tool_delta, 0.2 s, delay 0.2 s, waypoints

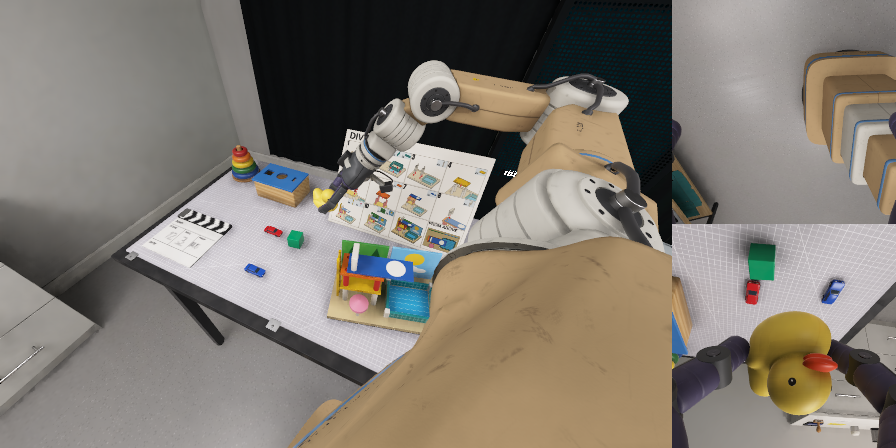R -21 389 469, -56 82 14, -24 0 -97, 43, tips 0 -30 146, 0 30 147. L -523 238 -110, 0 100 0, 64 0 77, 126, tips 0 75 146, 0 -74 147. Base. Head -50 45. Camera 1374, 0 71 71, 100 0 0

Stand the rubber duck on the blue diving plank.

R500501500500500501495t500503500i500497499 L500500500 B446566383 E501500
